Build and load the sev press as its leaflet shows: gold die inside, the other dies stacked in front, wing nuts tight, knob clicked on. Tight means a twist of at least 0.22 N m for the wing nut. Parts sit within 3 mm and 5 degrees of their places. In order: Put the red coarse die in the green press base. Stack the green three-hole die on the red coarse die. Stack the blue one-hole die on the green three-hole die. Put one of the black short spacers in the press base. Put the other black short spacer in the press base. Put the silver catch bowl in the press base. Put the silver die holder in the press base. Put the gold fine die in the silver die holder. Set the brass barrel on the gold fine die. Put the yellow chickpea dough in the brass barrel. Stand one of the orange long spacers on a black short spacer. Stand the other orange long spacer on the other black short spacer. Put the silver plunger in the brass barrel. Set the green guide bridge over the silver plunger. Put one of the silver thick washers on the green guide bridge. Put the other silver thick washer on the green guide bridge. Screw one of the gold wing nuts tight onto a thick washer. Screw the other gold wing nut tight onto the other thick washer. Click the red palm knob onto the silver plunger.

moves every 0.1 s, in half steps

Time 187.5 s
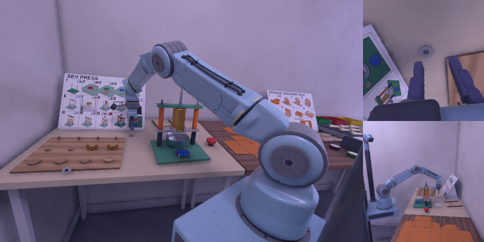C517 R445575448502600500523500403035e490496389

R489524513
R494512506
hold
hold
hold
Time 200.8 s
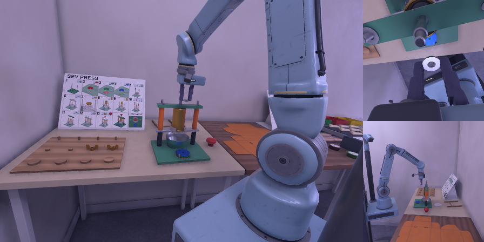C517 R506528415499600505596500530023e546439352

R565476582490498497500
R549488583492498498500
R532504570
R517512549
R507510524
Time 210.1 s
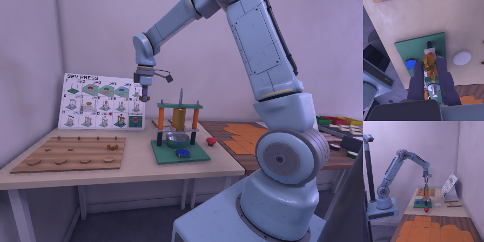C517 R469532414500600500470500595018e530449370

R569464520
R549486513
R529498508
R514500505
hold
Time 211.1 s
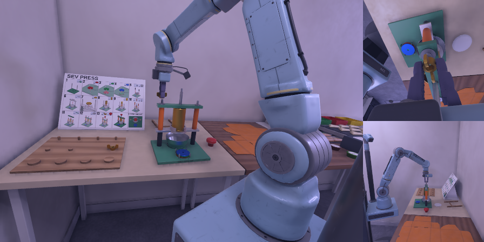C517 R483529418500600500470500595018e539445368

R506518502
R500520500
R500518500500504500500
R498512500500524500500
R496504500500548500500
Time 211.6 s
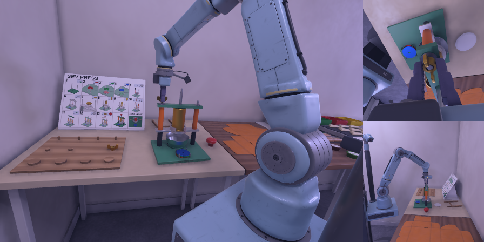C517 R483533418499600500481500598017e538446368

R494504502500568500500
R494504502500576500500
R494504502500572500500
R496504504500560500500
R498504504500536500500
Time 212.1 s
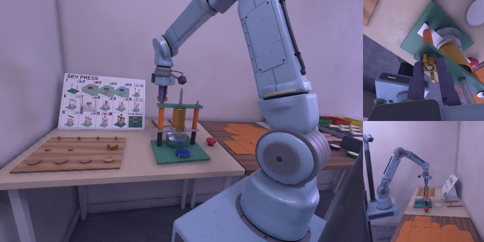C517 R482533418499600501540500592017e535446366

hold
R500504502
hold
R500500500
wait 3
R500500502500500500526
hold
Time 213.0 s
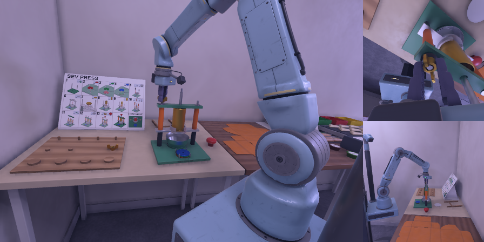C517 R482533418499600501542500591020e535446366

hold
hold
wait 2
R500500502
R498492498
R496482494
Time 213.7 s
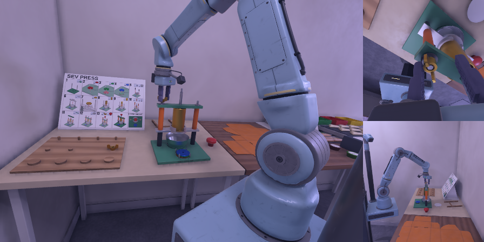C517 R482532418499600501542500591044e535446366

R486482505
R475492523500498500500
R486502539500496498500
R508502542
R530500532500498500500
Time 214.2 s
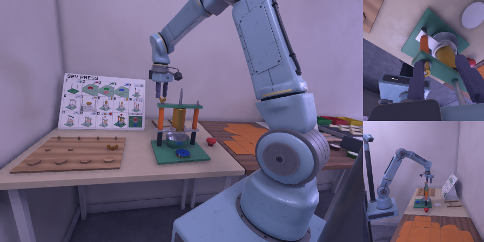C517 R479530423500600501541500591044e533448370

R543500520
R546500493502498500500
R536500472502496500500
R516500459
R495500454500498500500
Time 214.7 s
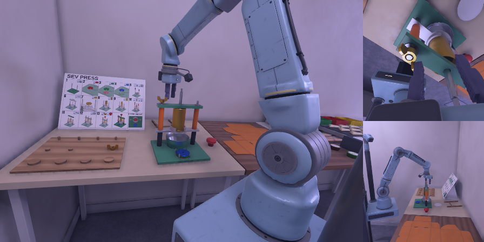C517 R488530421499600501539499592044e538445366

R472500464500496500500
R457500478
R454502507498496498500
R460502528
R480500541500498500500
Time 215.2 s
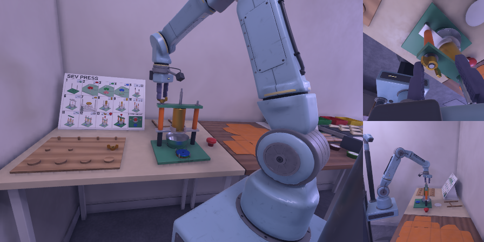C517 R479531419500600501536499593044e533447367

R505500546500498502500
R528500536500496502500
R541500522
R544500494500498500500
R537500474500498500500
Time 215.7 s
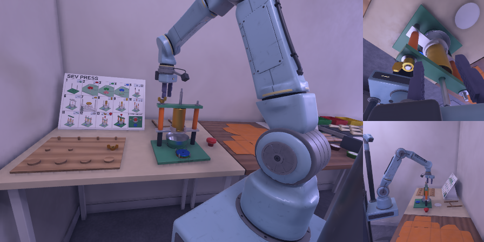C517 R486531425500600501534499594044e536447369

R520500459500498500500
R497500454500496500500
R472502464
R457502478500498498500
R454502503500496498500
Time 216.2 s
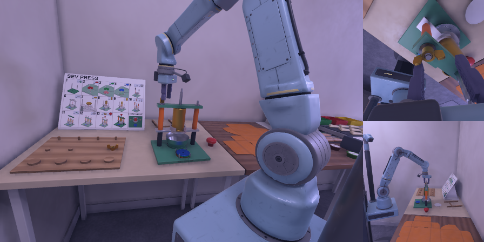C517 R484531416500600501531499595044e537445365

R459500526
R480500541
R503500546500498500500
R526500537500496500500
R541502524
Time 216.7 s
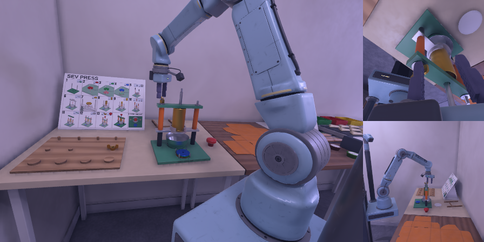C517 R480531425501600501528499596044e533448371

R546500499500498500500
R541500478500498500500
R522500461500496500500
R499500452
R476500461500496500500
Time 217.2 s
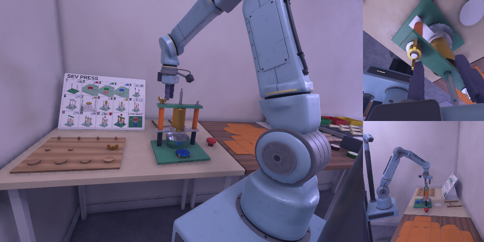C517 R488531419500600501526499596044e538445366

R459500476
R454502501
R457502520500496500500
R476500539
R499500546500498500500
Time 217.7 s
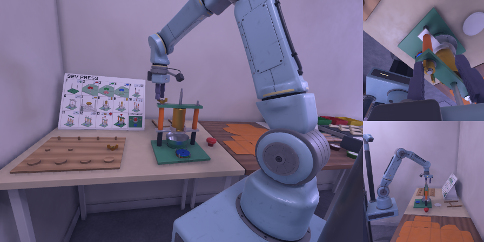C517 R478531421501600501523499597044e533448369

R524500539500498500500
R542502526500496500500
R546502501
R541500480500498500500
R524498461
